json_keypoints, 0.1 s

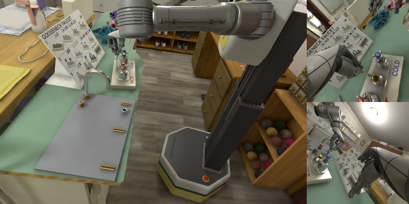R 697 -210 1032, 27 55 -79, 35 70 62, 104, tips 9 -10 133, 25 112 135, 6 113 135, -11 113 131. L 641 52 990, 1 0 -100, -94 34 -1, 0, tips 18 -47 133, 27 -56 136, 6 -51 133, -11 -47 61. Base. Camera 273 934 1479, 11 -75 -66, -96 -25 12
{"right": {"points": [664.2, -276.5, 1126.7, 675.3, -253.7, 994.1, 718.8, -166.6, 1070.4], "thumb": [8.8, -10.0, 133.1], "index": [24.9, 112.3, 134.9], "middle": [6.5, 112.7, 135.3], "ring": [-11.4, 113.2, 131.3]}, "left": {"points": [640.6, 52.4, 1110.5, 631.9, 55.7, 990.4, 650.7, 48.9, 990.5], "thumb": [17.9, -46.6, 133.4], "index": [26.5, -56.0, 136.2], "middle": [6.2, -51.0, 133.2], "ring": [-10.7, -46.5, 60.9]}, "base": [0.0, 0.0, 0.000]}

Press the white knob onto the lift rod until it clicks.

{"right": {"points": [665.8, -276.2, 1125.5, 676.8, -253.5, 992.9, 720.3, -166.4, 1069.1], "thumb": [8.8, -9.9, 133.1], "index": [24.9, 112.2, 134.9], "middle": [6.5, 112.7, 135.4], "ring": [-11.4, 113.0, 131.4]}, "left": {"points": [642.0, 52.4, 1113.2, 632.9, 56.1, 993.2, 651.7, 49.3, 993.2], "thumb": [18.9, -55.2, 129.8], "index": [24.1, -49.3, 133.8], "middle": [6.2, -49.1, 132.9], "ring": [-10.6, -45.8, 61.7]}}
